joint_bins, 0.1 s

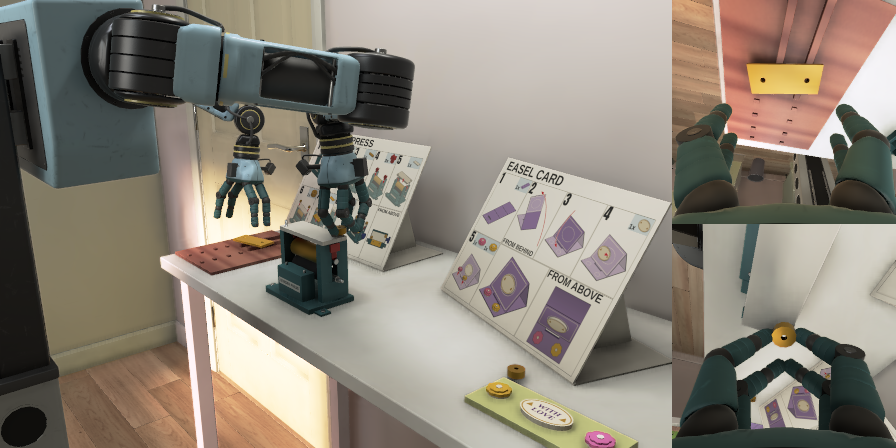R joints 79 25 -93 95 -105 89 -130, 466 -77 147, 4 -11 -99, 93 36 0, 19, tips 19 -17 130, 19 18 131, -19 7 126, -19 -5 127. L joints 94 51 -125 83 -75 68 -51, 467 326 86, -18 -4 -98, 24 -97 0, 109, tips 19 62 131, 19 -63 131, -19 -63 131, -19 63 131. Torso joints 820. Base. Camera -228 -994 479, 57 78 -27, 80 -60 -3

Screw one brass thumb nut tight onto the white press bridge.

125 128 132 126 131 131 170 8 128 128 128 128 128 128 128 128 128 128 127 128 128 128 128 128 128 128 128 248 128 128 128 128 128 128 128 128 128 128 128 128 128 128 128 128
